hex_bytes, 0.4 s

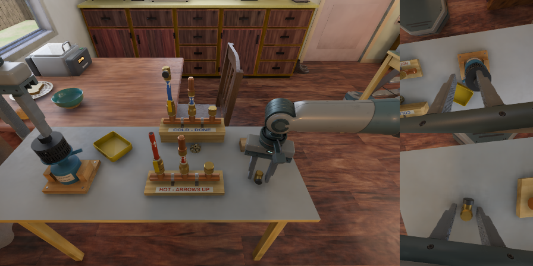R 199 563 384, 0 100 0, -97 0 24, 45. L -409 330 358, 0 100 0, -100 0 0, 45. Base. Head 0 43. Camera 588, 0 69 73, 100 0 0

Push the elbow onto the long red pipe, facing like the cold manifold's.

7FB802803800800800A6E800800800800800800A58800800800800800
